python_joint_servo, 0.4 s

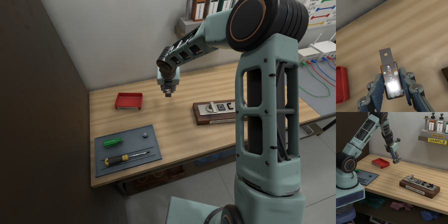R joints -8 45 29 95 -58 31 62, 608 280 146, 41 8 -91, 20 -98 0, 31. Torso joints 404. Base. Head 12 51. Camera -6 151 735, 61 13 -78, 21 -98 0
arm.servo_j([-0.141, 0.781, 0.511, 1.662, -1.014, 0.539, 1.079])
arm.gripper.move(0.031)
torso.move(0.404)
base.move(0.000, 0.000, 0.000)
head.move(0.210, 0.891)

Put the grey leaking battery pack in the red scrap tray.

arm.servo_j([-0.135, 0.945, 0.705, 1.499, -1.009, 0.572, 0.654])
arm.gripper.move(0.000)
head.move(0.208, 0.890)
